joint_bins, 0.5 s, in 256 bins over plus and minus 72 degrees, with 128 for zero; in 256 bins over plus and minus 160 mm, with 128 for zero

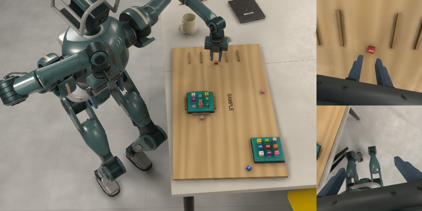R joints 141 41 -101 112 -46 98 -110, 321 -144 374, 0 0 -100, 0 -100 0, 110. L joints 90 113 -102 116 -95 79 -49, 242 521 63, 0 -1 -100, 80 60 0, 28. Torso joints 311. Base. Camera 1239 -591 1450, -53 38 -76, 66 75 -8

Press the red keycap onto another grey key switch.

128 128 128 128 128 128 128 255 130 130 123 126 126 125 125 66 129 128 128 128
